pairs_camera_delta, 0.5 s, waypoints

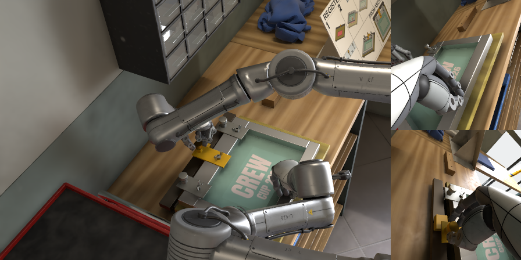R 6 37 1371, 12 68 73, 85 -45 28, 18, tips 16 33 134, 26 68 136, 6 68 135, -11 47 60. L 248 162 1252, 10 67 74, 36 66 -66, 0, tips 18 -44 133, 24 -57 134, 6 -59 134, -11 -61 131. Base. Camera 1926, -11 -68 -73

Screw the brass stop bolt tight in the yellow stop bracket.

R: position x=+0 y=+0 z=+2 rotation rx=-6.1 ry=-35.0 rz=-37.7 grip=+7 thumb thumb_x=+0 thumb_y=-4 thumb_z=+0 index index_x=+0 index_y=+3 index_z=+0 middle middle_x=+0 middle_y=+3 middle_z=+0 ring ring_x=+0 ring_y=-1 ring_z=+0 | L: position x=+0 y=+9 z=+7 rotation rx=-0.4 ry=-0.3 rz=-0.3 grip=+2 thumb thumb_x=-1 thumb_y=+3 thumb_z=+1 index index_x=+0 index_y=-2 index_z=+1 middle middle_x=+0 middle_y=+0 middle_z=+0 ring ring_x=+0 ring_y=-1 ring_z=+0 | base forward=+0 left=+0 turn_left=+0.0
